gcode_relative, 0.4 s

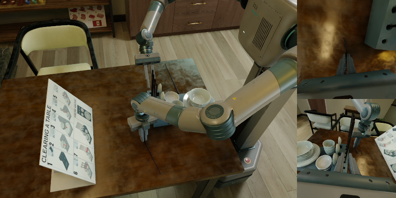R 569 -70 154, 6 83 -55, 100 -7 0, 17. L 662 138 14, -1 9 -100, -99 -16 0, 5. Base. Camera 809 712 1039, -18 -61 -77, -97 26 2

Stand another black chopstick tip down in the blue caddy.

T1 G91 G1 X-1.1 Y-14.6 Z2.7
T2 G91 G1 X0.2 Y0.6 Z15.7 A0.0 B0.0 C0.0 S0.0
